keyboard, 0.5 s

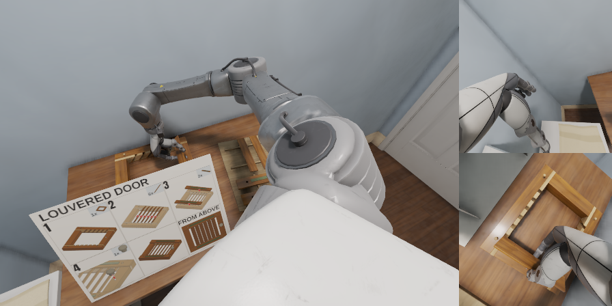R -199 621 518, 64 73 24, -69 68 -25, 16, tips 15 29 134, 16 74 136, 7 49 68, -11 47 60. L -605 114 -13, 0 100 0, 81 0 -59, 104, tips 9 10 133, 25 -112 135, 6 -113 135, -11 -113 131. Base. Head -54 50. Camera 692, 0 77 64, 100 0 0

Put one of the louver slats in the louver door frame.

R> d1 f17 s1 l1 x15 thumb -1 0 -1 index 0 -1 0
